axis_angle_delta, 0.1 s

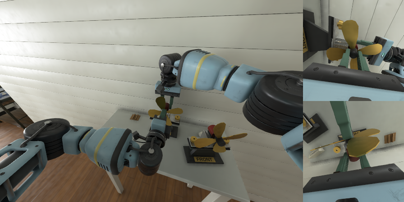R 636 -36 974, 1 0 -100, 22 98 0, 31. L 575 -22 968, 97 -22 0, 0 0 100, 23. Base. Head 4 34. Camera 219 7 1280, 83 6 -56, 8 -100 0

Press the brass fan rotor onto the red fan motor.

right position: -0.2 0.1 0.0; gripper: 2.0
left position: 0.7 -0.1 0.0; gripper: 1.2
base: 0.0 0.0 0.0
head: 0.1 0.1
